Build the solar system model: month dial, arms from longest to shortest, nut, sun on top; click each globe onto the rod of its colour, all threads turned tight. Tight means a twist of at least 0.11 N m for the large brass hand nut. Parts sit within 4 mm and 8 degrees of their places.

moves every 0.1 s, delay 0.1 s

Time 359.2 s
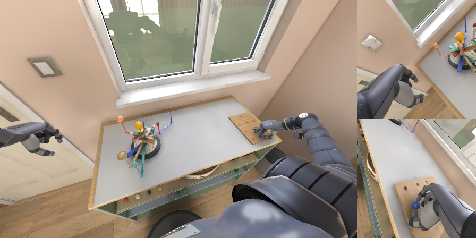C546 R630652364498600502418498557013t517527607i518566608m506543574r490540566l479539559e620596282 L396591307500600502511502401020t515478625i515428626m506457574r490460566l479461560e370578216 E474546

Rt500503500i500495500
R500500500499500500500t500499500i500499500
Rt501502498i501497498m500500499r500500499l500500499
Rt501505497i501495496m500500497r500500497l500500497
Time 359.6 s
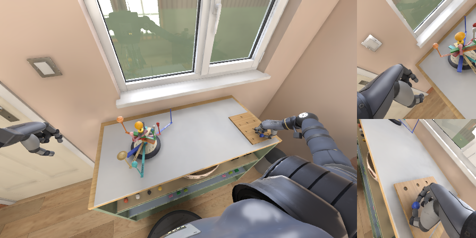C546 R630652364498600501418498557010t517528607i518562608m506543574r490540566l479539559e620596283 L396591307500600502511502401020t515478625i515428626m506457574r490460566l479461560e370578216 E474546

R500498500t500508497i501493496l501500497
R500490500t500506498i501494497m500500497r500500497
R496480500t500507497i501492497m500500497r500500497l501501498
R480476503m500500497l500500498e505495490
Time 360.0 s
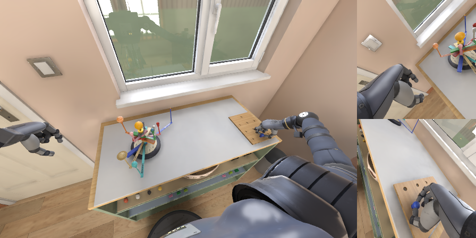C546 R629651364498600501418498557008t518530606i518562607m506543571r491540562l479539557e620595282 L396591307500600502511502401020t515478625i515428626m506457574r490460566l479461560e370578215 E474546

R463477506t500506497m500500497r500500497l500500498e504498491
R453480508m500500497r500500497l500500498
R449482509
R448483509m500500497r499501498l500501498
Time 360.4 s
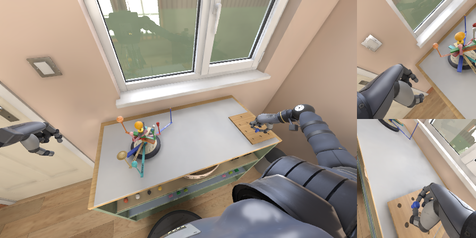C546 R616641367499600501418499557007t518531606i518562608m506543567r491540559l479540554e622594279 L396591307500600502511502401020t515478625i515428626m506457574r490460566l479461560e370578216 E474546

R449484509
R449484509
R448485509m500501498r500501499l500501499e500494511
R448485509e501491515
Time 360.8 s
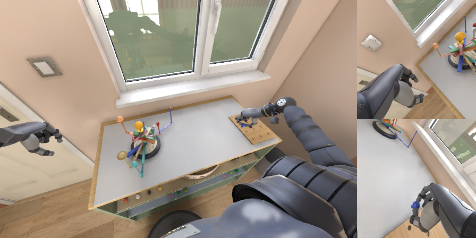C546 R594634370499600500418499557007t518531606i518562608m506543565r490541557l478541552e621594281 L396591307500600502511502401020t515478625i515428626m506457574r490460566l479461560e370578216 E474546

R449485509e500489518
R449484509i502491496m500501499r500502499
R448484509
R448485509
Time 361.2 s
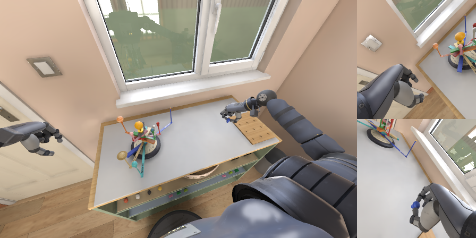C546 R568627374499600500418499557008t518531606i518562608m506545563r490542556l478542551e621587293 L396591307500600502511502401020t515478625i515428626m506457574r490460566l479461560e370578216 E474546

R448485509
R449485509
R449485509
R448486510
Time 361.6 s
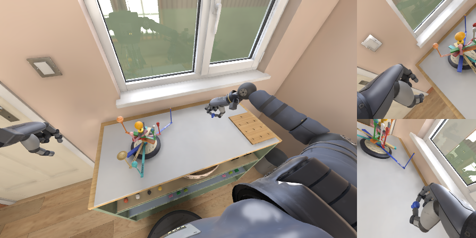C546 R549621378499600500418499557008t518531606i518562608m506545562r490543556l478542551e618583303 L396591307500600502511502401020t515478625i515428626m506457574r490460566l479461560e370578216 E474546

R447486510
R447486509
R448486509
R447488509
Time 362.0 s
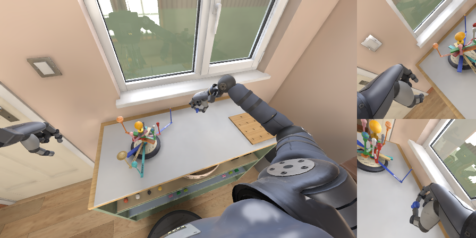C546 R526615381499600500418499557008t518531606i518562608m506545562r490543556l478542551e602591317 L396591307500600502511502401020t515478625i515428626m506457574r490460566l479461560e370578216 E474546

R447491509
R450494508
R456497508
R468501505
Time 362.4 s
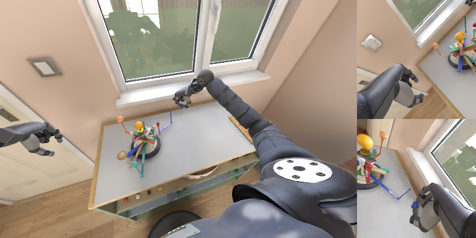C546 R503611385499600500418499557008t518531606i518562608m506545562r490543556l478542551e582595328 L396591307500600502511502401020t515478625i515428626m506457574r490460566l479461560e370578216 E474546

R479503503
R490502502
hold
hold
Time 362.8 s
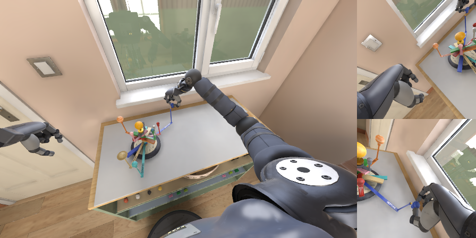C546 R493612387499600500418499557008t518531606i518562608m506545562r490543556l478542551e573595332 L396591307500600502511502401020t515478625i515428626m506457574r490460566l479461560e370578216 E474546

hold
hold
R496500500
R492501500
R493502500
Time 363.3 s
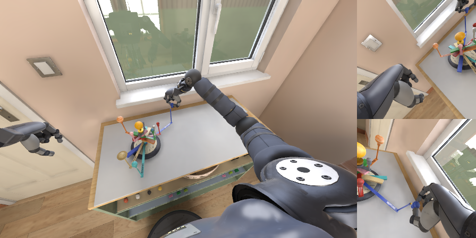C546 R492612387498600501418498557008t518531606i518562608m506545562r490543556l478542551e573596332 L396591307500600502511502401020t515478625i515428626m506457574r490460566l479461560e370578216 E474546

R496503500
R499504500
R500505500
R501506501
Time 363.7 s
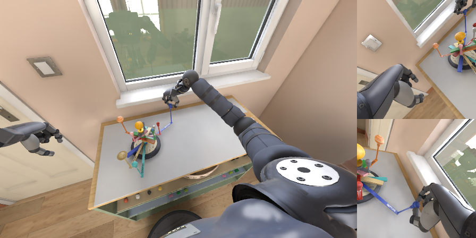C546 R490613387499600501418498557008t518531606i518562608m506545562r490543556l478542551e571596332 L396591307500600502511502401020t515478625i515428626m506457574r490460566l479461560e370578216 E474546

R502507502
R503508503
R504507503
R503504502
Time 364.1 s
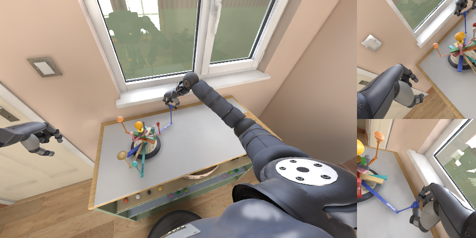C546 R491616388499600501418498557008t518531606i518562608m506545562r490543556l478542551e572597331 L396591307500600502511502401020t515478625i515428626m506457574r490460566l479461560e370578216 E474546

R501502501
hold
hold
R498494497
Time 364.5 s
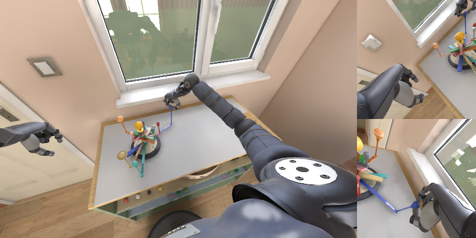C546 R492617389498600501418498557008t518531606i519562608m506545562r490543556l478542551e572597331 L396591307500600502511502401020t515478625i515428626m506457574r490460566l479461560e370578216 E474546

R495489495t501504498i501493497
R496491496t500501499i500498499
Rt500499500i500501500
Rt500498500i500502500
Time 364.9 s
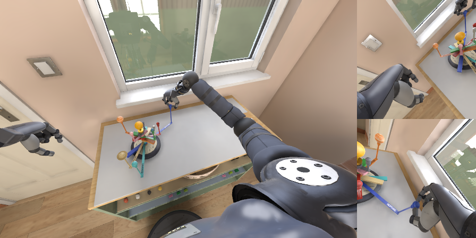C546 R490614387499600501418498557009t518530606i518563608m506545562r490543556l478542551e571597332 L396591307500600502511502401020t515478625i515428626m506457574r490460566l479461560e371578216 E474546

Rt499497501i500503500
Rt500497500i500502500
R500499500
R500495500t500500499m500499505r500498504l501498502
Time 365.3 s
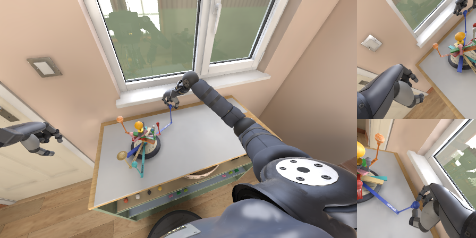C546 R490614387498600501418498557013t518527607i518565608m506545562r490543556l478542551e571597331 L396591307500600502511502401020t515478625i515428626m506457574r490460566l479461560e370578216 E474546

R500490500t500505500i500495500m500498512r500497510l501497508
R500490500
R500493500i500494500
Rt499503500i500494500
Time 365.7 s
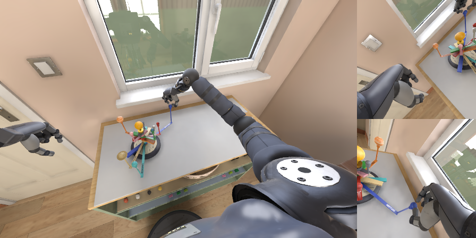C546 R490611387499600501418498557007t518531607i518561608m506543573r490540565l479539559e571595332 L396591307500600502511502401020t515478625i515428626m506457574r490460566l479461560e370578216 E474546

Ri500494500
Rt500502500i501494500
Rt500503499i501494499
Rt500503500
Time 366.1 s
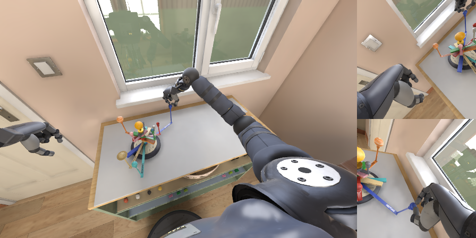C546 R490610387498600501418498557000t517534607i519554609m506543574r490540566l479539559e571595332 L396591307500600502511502401020t515478625i515428626m506457574r490460566l479461560e370578216 E474546

Rt500504500
R500501500t500504500
R502506501
R504511503t500504500
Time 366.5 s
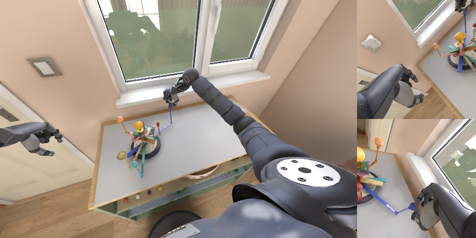C546 R490611387498600501418498557000t517538607i519551608m506543574r490540566l479539559e571595332 L396591307500600502511502401020t515478625i515428626m506457574r490460566l479461560e370578216 E474546

R505515505t500505500
R504516505t501504497i501495497
R503518503t503514490i503486490m500500497r500500498l500501498
R502520501t504521484i505479484r500500497l501500497
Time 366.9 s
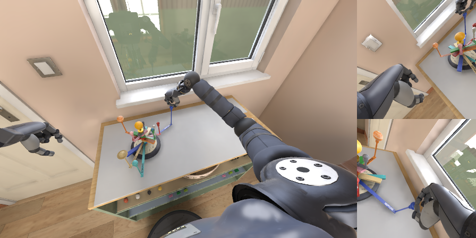C546 R492616390498600501418497557000t517540605i520551606m506543574r490540565l479539559e572597331 L396591307500600502511502401020t515478625i515428626m506457574r490460566l479461560e370578216 E474546

R502518501t505524483i505478483m500500497l501500497
R501514500m500500497r500500497l501500497
R500505499m500500497r500500497
R499496497
